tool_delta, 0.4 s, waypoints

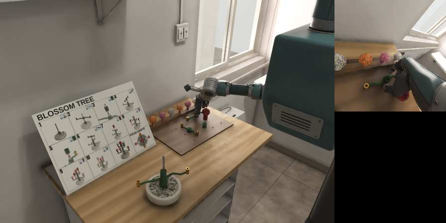R 160 668 1149, -13 99 0, 2 0 100, 21, tips 15 22 124, 16 72 125, 6 44 74, -10 40 66, -22 39 60. Camera 703, 0 50 87, 100 -1 0

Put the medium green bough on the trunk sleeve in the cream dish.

R499500509500500500501t500501500i500499500m500500500r500500500l500500500
